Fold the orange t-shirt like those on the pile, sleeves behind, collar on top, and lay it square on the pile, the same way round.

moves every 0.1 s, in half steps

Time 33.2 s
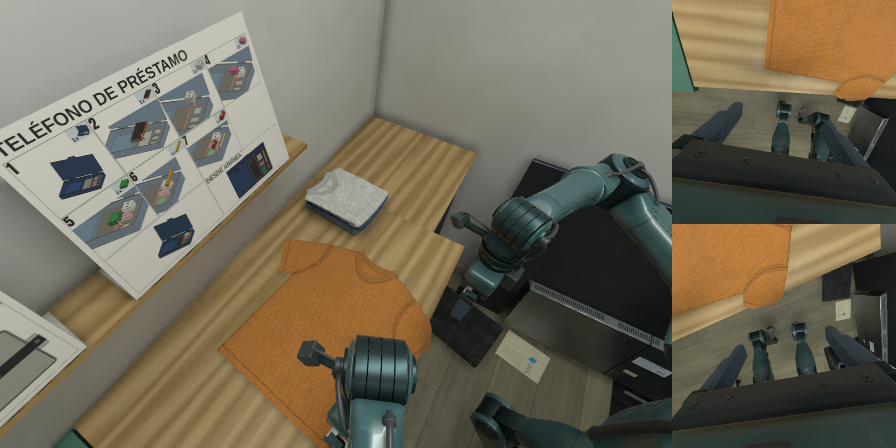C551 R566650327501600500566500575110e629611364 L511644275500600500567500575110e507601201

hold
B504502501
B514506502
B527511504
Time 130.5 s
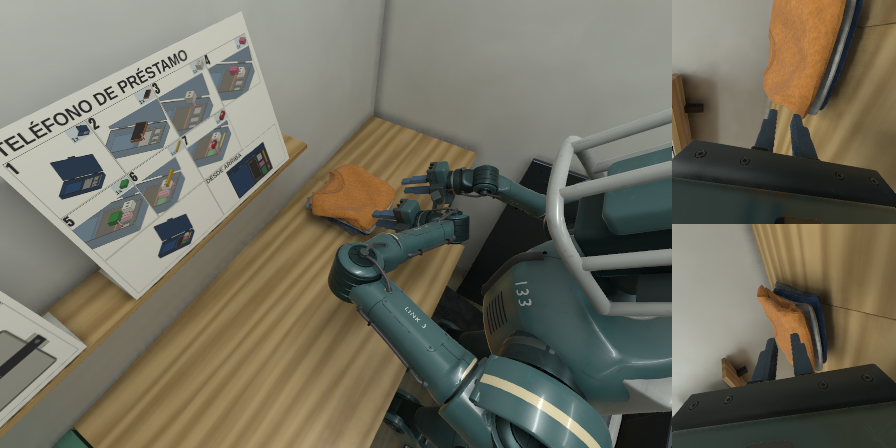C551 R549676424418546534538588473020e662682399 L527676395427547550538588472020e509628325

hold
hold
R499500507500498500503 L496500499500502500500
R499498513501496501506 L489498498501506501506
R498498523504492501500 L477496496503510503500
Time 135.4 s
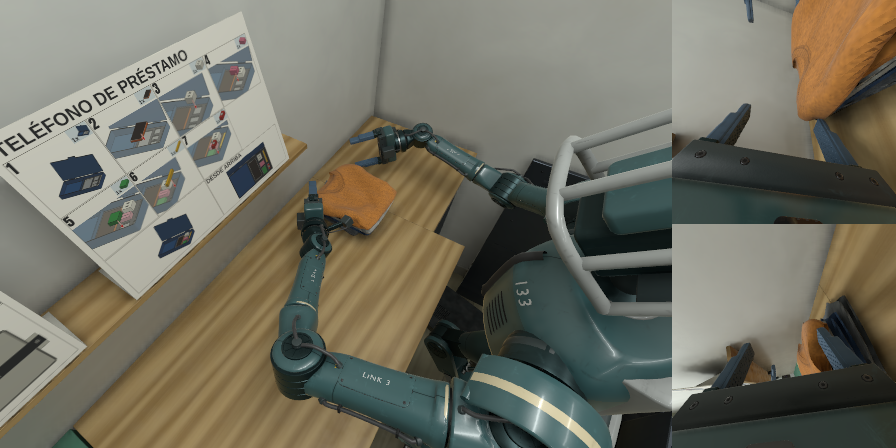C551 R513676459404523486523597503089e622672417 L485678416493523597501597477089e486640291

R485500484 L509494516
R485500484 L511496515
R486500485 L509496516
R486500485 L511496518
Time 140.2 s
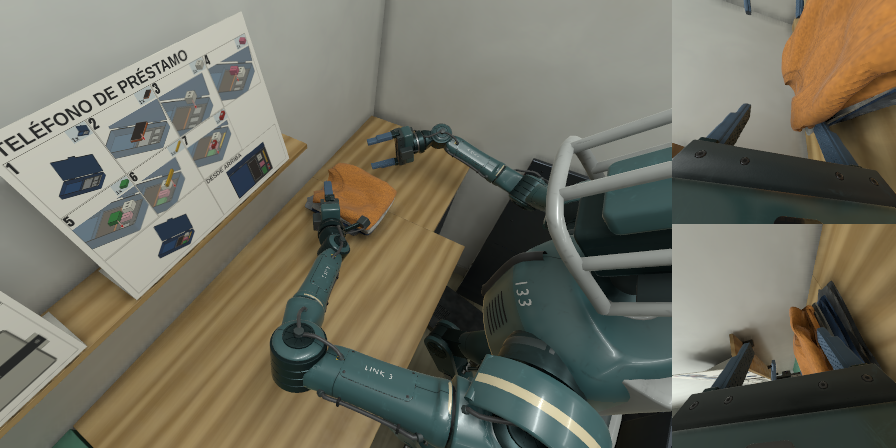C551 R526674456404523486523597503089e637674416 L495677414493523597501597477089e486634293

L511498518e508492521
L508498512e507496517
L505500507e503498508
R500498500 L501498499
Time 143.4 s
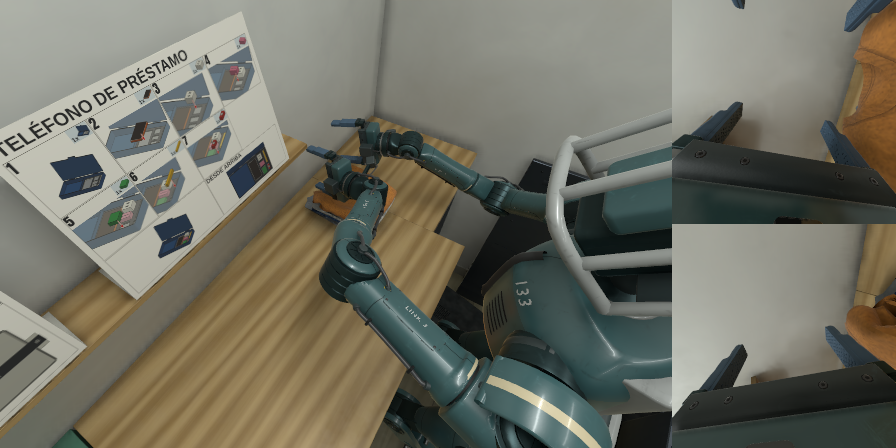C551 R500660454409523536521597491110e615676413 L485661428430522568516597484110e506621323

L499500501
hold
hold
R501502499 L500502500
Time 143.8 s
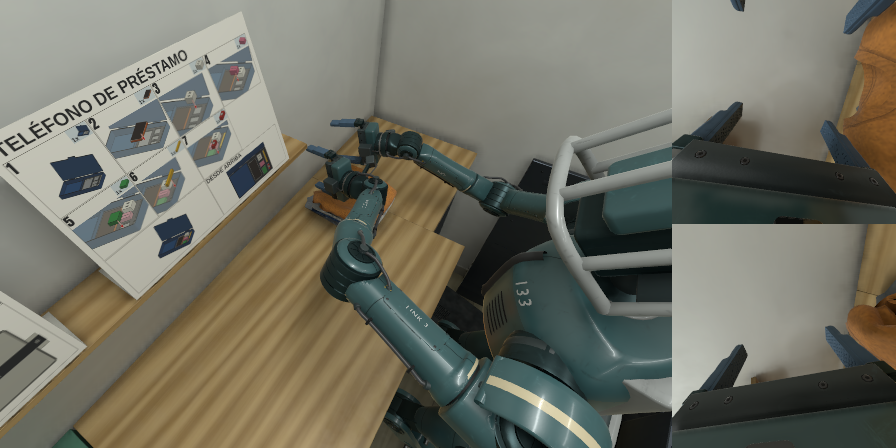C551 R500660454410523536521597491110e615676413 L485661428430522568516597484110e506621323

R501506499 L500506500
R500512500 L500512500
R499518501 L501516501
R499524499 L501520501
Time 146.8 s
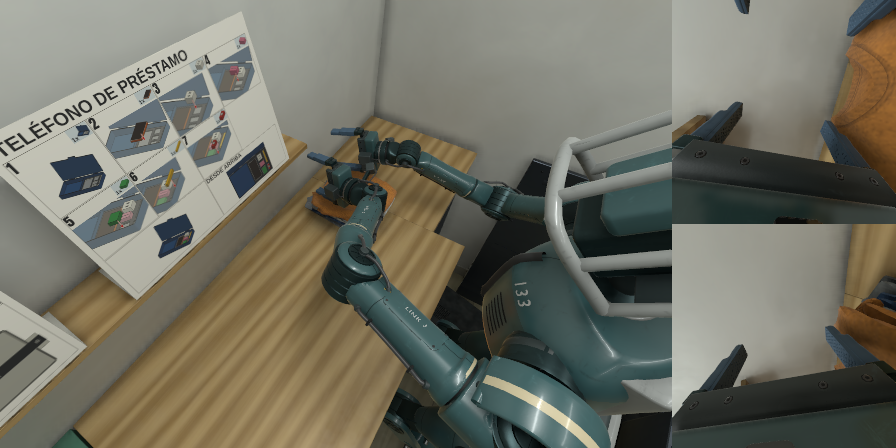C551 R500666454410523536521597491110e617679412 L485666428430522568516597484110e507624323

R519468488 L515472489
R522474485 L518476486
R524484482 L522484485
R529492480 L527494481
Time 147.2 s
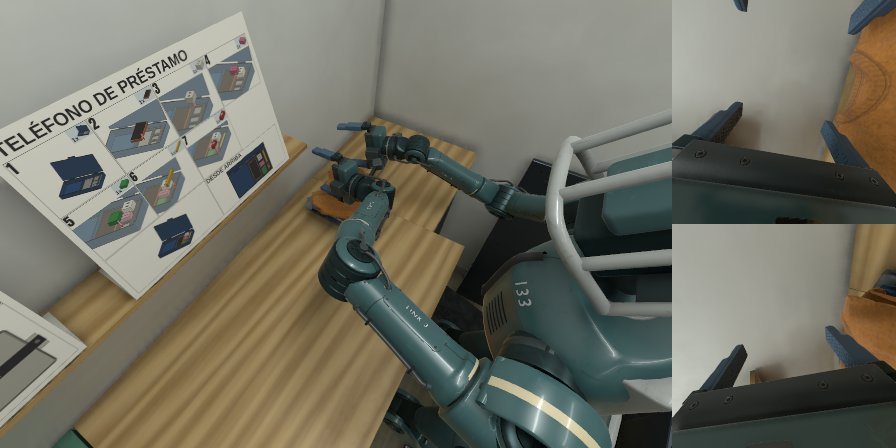C551 R505660450410523536521597491110e620679412 L489660425430522568516597484110e505619322

R538500475 L534500477
R545502468 L541500472
R552502463 L549500466e501484499
R557502460 L554502460
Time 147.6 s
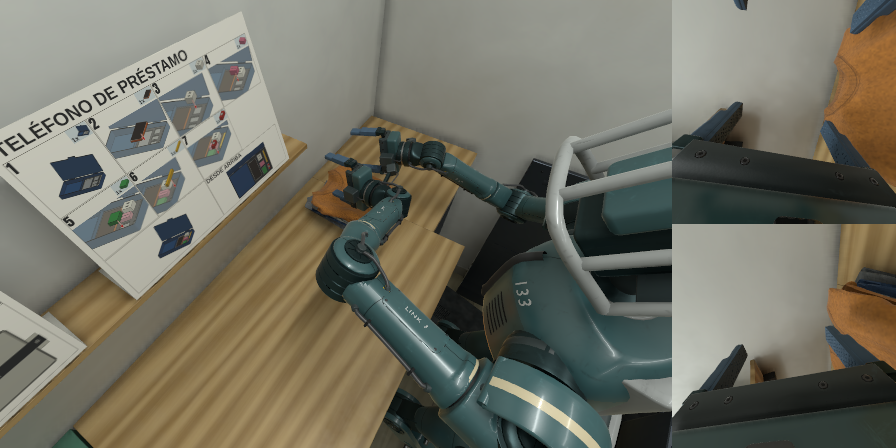C551 R515660444410523536521597492110e630681410 L499660419430522568516597484110e505617321

R560502457 L559504459
R563504454 L559502459
R563504454 L559502459
R561504456 L559504459e510496509
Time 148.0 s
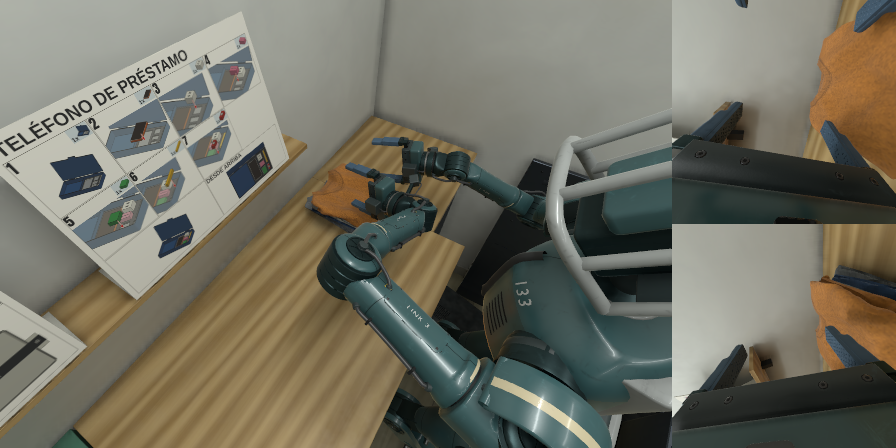C551 R529661434409522536521597492110e645683406 L512661409430522568516597485110e505616321

R556504462e555506469 L555504463e515494513
R550506465e549508469 L551504467
R541508469e544504475 L541504472
R533510476e540500477 L534506477
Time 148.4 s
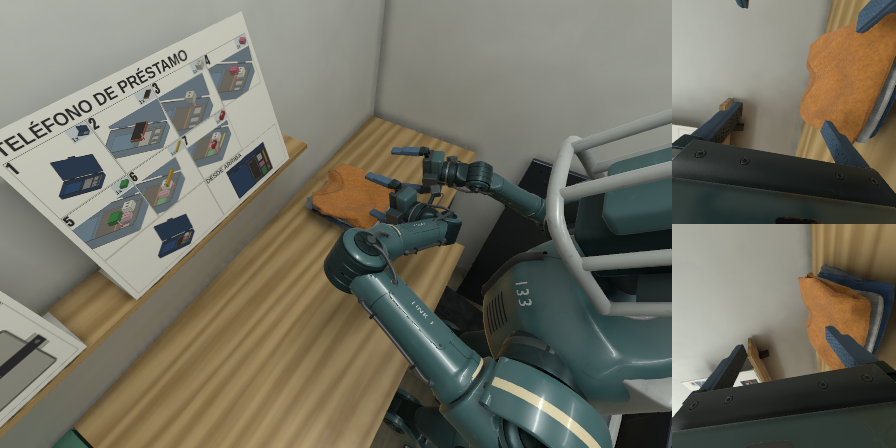C551 R541662426409523536521597492110e656684400 L523661402430522568516597485110e508616324

R530520479 L531520480
R527532481500502500500e531514453 L529532483
R522540485e521526441 L525540487
R516544488e515528438 L518544489
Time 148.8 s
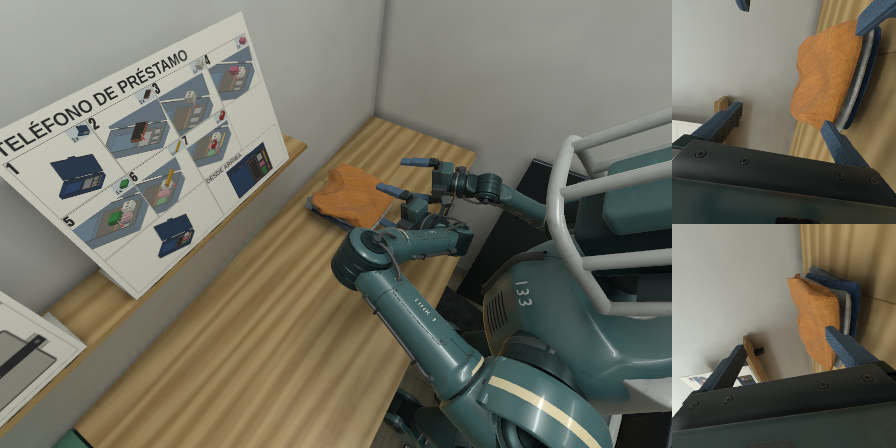C551 R547668421410522536521597491110e664687390 L530668398430522568516597485110e511620327

R509542492e507526444 L511544494
R504538498e497522452 L504538498
R500536500e493520456 L500534500
R499532501e491518462 L499532501
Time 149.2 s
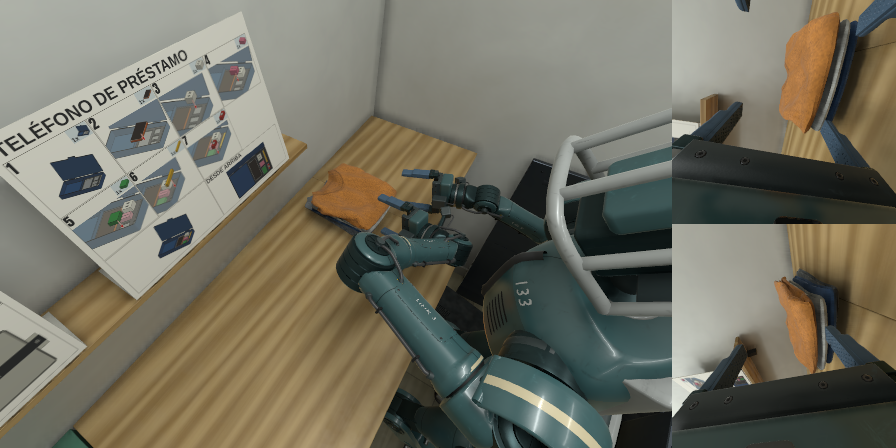C551 R548677420410522536521597491110e664692379 L531676397430522568516598485110e513625329

R497530503e488518465 L499532501
R497530503e487516470 L499530501
R496526504e489512477 L496526502
R495522503e489510485 L496522502e497524497
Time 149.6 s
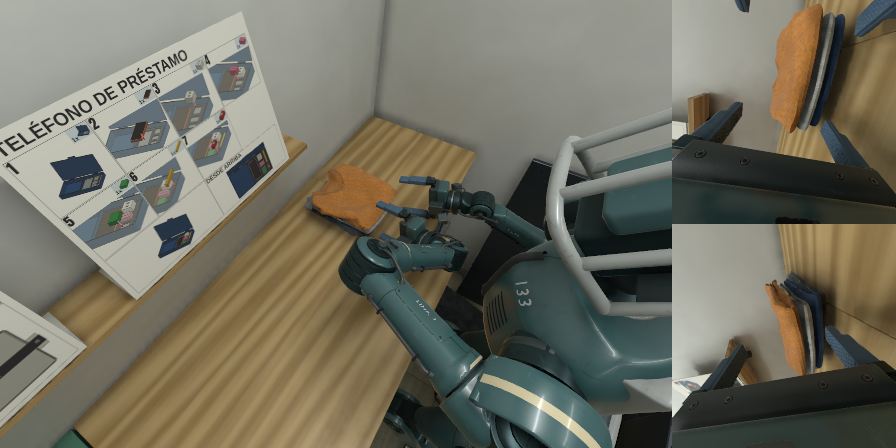C551 R547683421409522536521597491110e662695372 L531683398430522568516597485110e514630329

R495514503e493506493 L497516503e494528495
R496508502 L496508502e493520493
R499504501 Le496510496
L500502500
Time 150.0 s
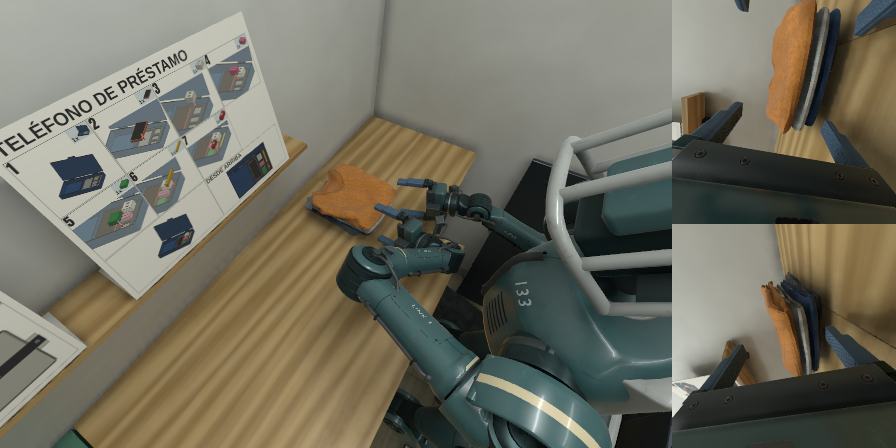C551 R547685421410522536521597491110e661696371 L530685398430522568516597485110e513634328

hold
hold
R499500501
R496500502 L499500501
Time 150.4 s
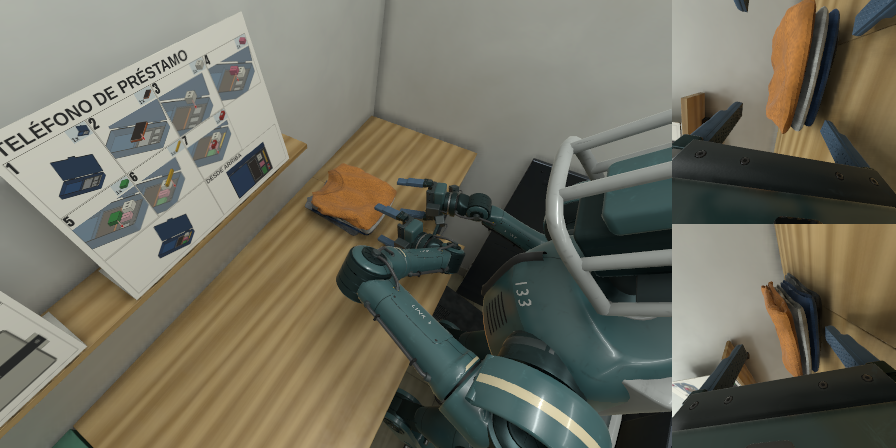C551 R546685422410522536521597491110e661696372 L530685398430522568516597485110e513634328

R495500503 L493500505
R492500506 L491498508
R491500508 L489498509
R491500508 L488500508
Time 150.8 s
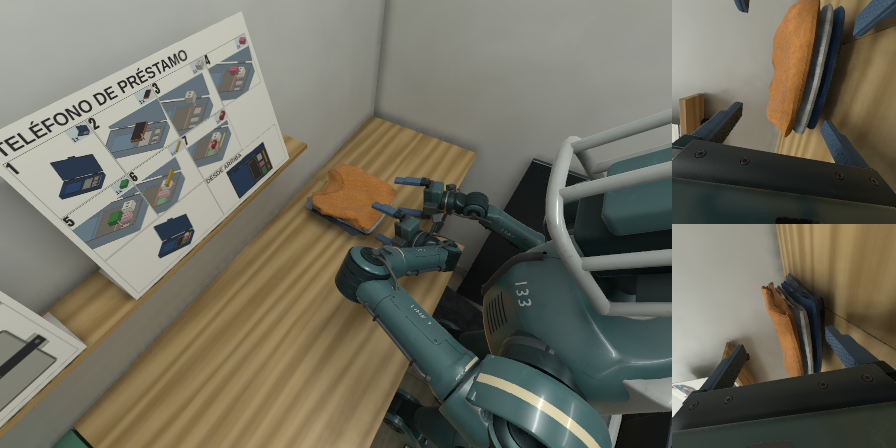C551 R545685423410522536521597491110e659697373 L528685400430522568516597485110e512634328

R488500508 L488500508
R488500508 L488500508
R489500509 L486500509
R489500509 L486500509
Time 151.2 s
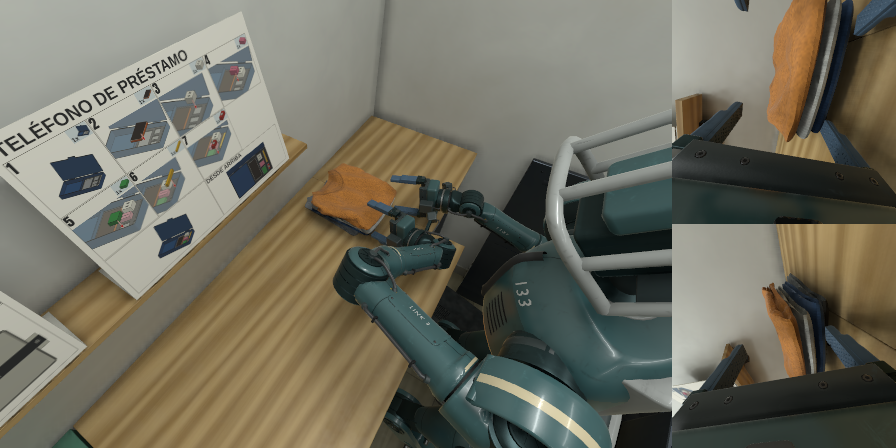C551 R542685425410522536521597491110e656697375 L525685402430522568516597485110e511634327

R489500509 L488500511
R488500508 L489500509
R488500508 L488500511
R491500508 L486500509
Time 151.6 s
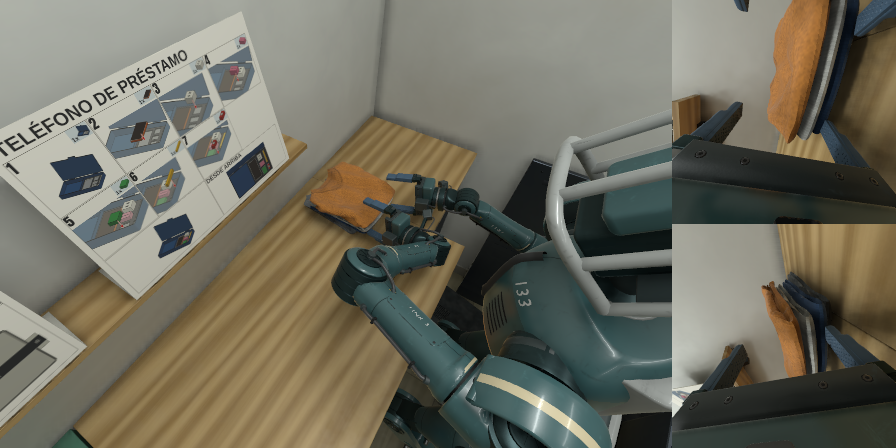C551 R539685427410523536521597491110e653698377 L522685404430523568516597484110e511633326

R491500508 L489500509
R492500506 L491500508
R493500505 L493500505
L496500502
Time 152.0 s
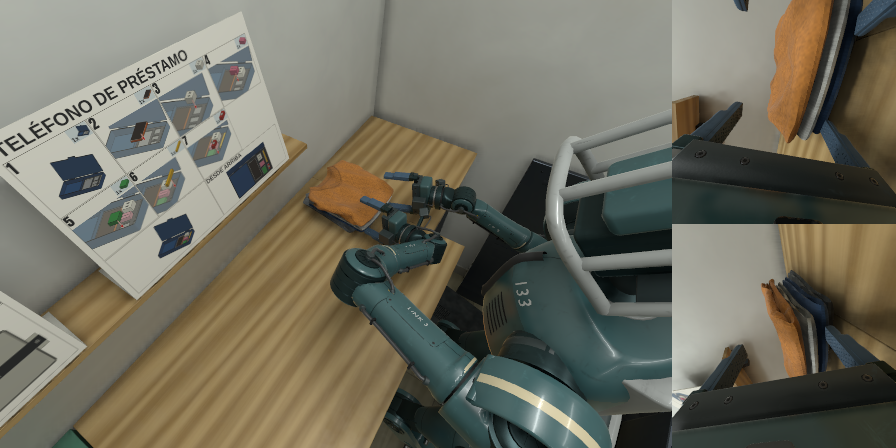C551 R538685428410522536521597491110e651698378 L521685405430523568516597484110e510633326

R499500501
L499500501
hold
hold
R503500497 L503500500
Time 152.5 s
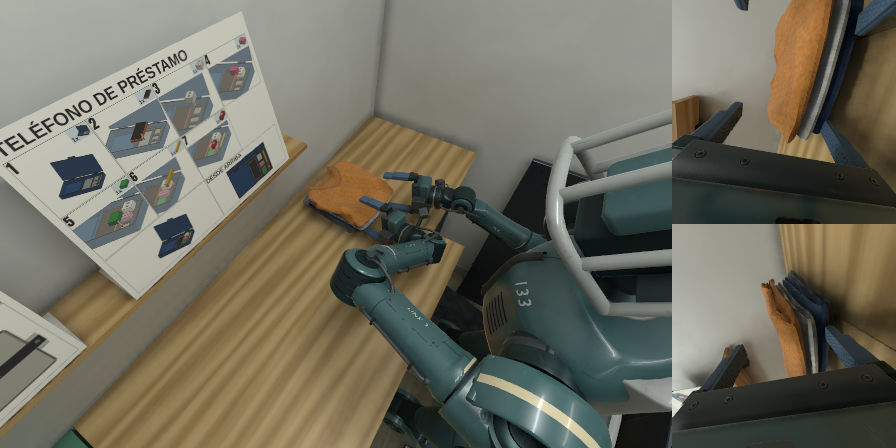C551 R538685428410522536521597491110e651698378 L520685405430523568516597484110e510633326

R507500495 L505500497
R512500492 L511500491
R516498488 L516498488e504496504
R519498485 L519498485e507492507
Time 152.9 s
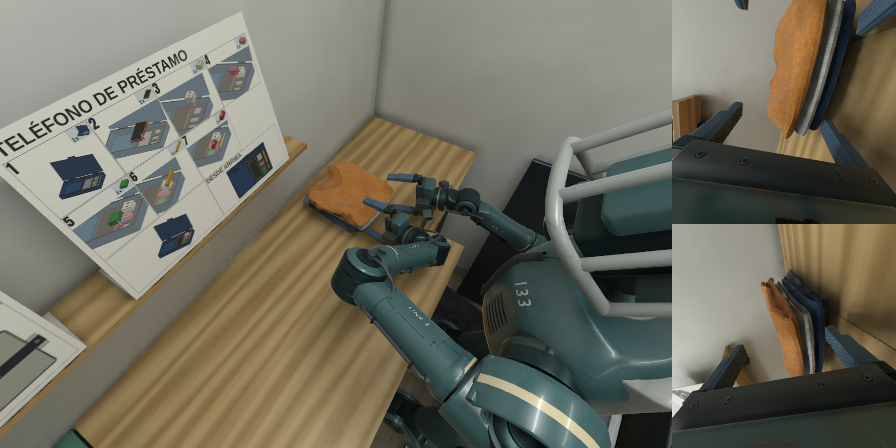C551 R541685426410522536521597492110e654698376 L523685403430522568516597485110e510633326

R520498486 L520496483e504496504
R521496489e522490487 L519496485
R521494492 L516496485
R518492495500500497500 L515494486499500499500
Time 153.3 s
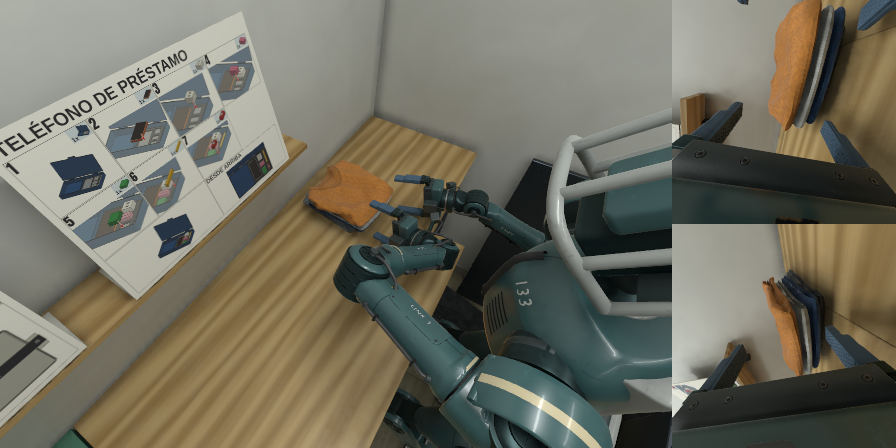C551 R545684423410523536521597491110e659696374 L527684399430523568516597484110e511632327

R515494498498500493500 L512492487496500496500
R516484501497500492500 L508482485494498495500
R517476502497500492500 L506476484493500493500
R520468505495500490500 L505470483491500492500
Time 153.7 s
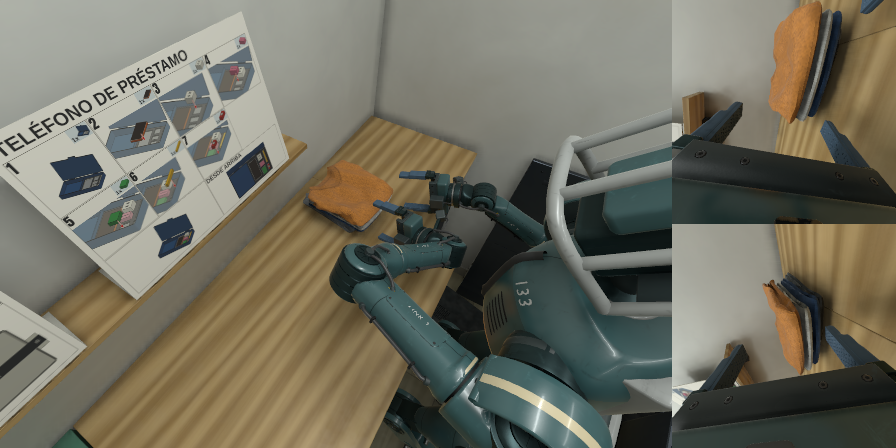C551 R549680424411529536527596489110e661695377 L529680396431529567521596479110e510630326

R520464507495500490500 L502464480491500492500
R519460509495500490500 L500460479491500492500
R518458510497500489500 L497458479492500491500
R518460513497500489500 L498460482492500491500
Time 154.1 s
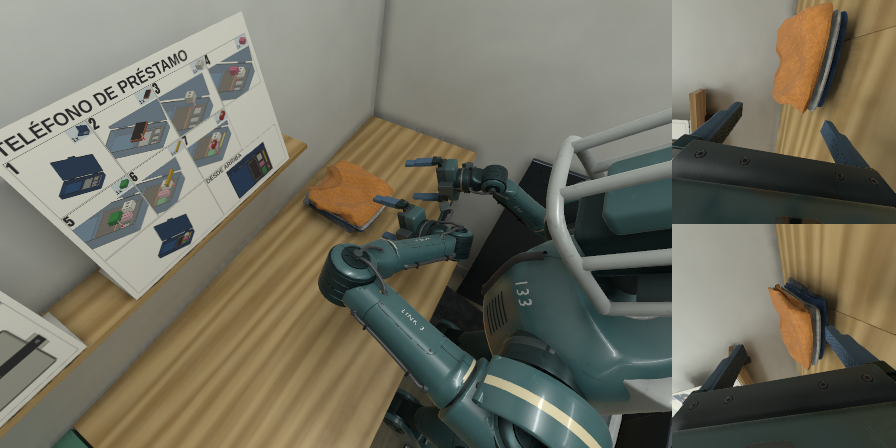C551 R553671426414538535535593486110e661691386 L529671391434538564528592473110e505624322

R518462513495500488500 L496462483491500492500
R516464512495500488500 L495464482491498492500
R513466512494500486500 L496466480491498489500
R512468513494498486500 L496466480489500488500
